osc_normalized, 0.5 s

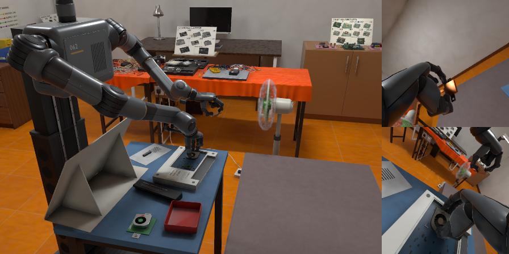R 407 269 814, 1 1 -100, -10 100 1, 45, tips 17 15 124, 26 77 125, 6 77 124, -13 40 67. L 422 503 921, 43 21 -88, -80 -37 -47, 14, tips 17 -25 108, 26 -67 110, 6 -45 63, -14 -43 57. Base. Camera 1026 -910 1558, -42 80 -42, 89 46 -2

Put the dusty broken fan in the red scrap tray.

[0.004, -0.004, 0.002, 0.000, 0.000, 0.000, 0.44, -0.001, 0.064, 0.000, -0.006, -0.069, -0.002, 0.000, 0.000, 0.000, 0.000, 0.000, 0.000, 0.000, 0.000, 0.000, 0.000, 0.000, 0.000, 1.00, 0.000, 0.000, 0.000, 0.000, 0.000, 0.000, 0.000, 0.000, 0.000, 0.000, 0.000, 0.000, 0.000, 0.000, 0.000]
